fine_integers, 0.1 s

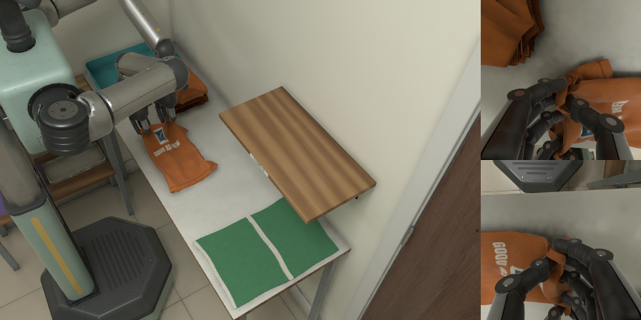R 335 137 814, 8 0 -100, -8 100 -1, 4, tips 0 -13 144, 23 -1 144, 0 9 147, -23 -2 146. L 437 149 811, -7 -1 -100, 10 -100 0, 3, tips 0 10 144, 23 -2 146, 0 -11 147, -23 1 144. Base. Camera 66 -1086 2130, 31 54 -78, 88 -48 1
33476,13735,81419,-1278,30625,-56,423,0,-1329,14416,2303,-102,14408,0,863,14746,-2303,-208,14550,43702,14876,81121,31299,1508,-1086,333,0,1039,14374,2303,-181,14567,0,-1064,14731,-2303,142,14424,0,0,0

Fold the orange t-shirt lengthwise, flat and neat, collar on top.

33371,14988,80303,-1281,30606,-21,51,0,-252,13943,2303,-265,14327,0,-8,14363,-2303,-620,14341,43644,16179,79935,31309,1511,-1060,0,0,-64,13877,2303,299,14283,0,-114,14358,-2303,283,14315,7,1,0
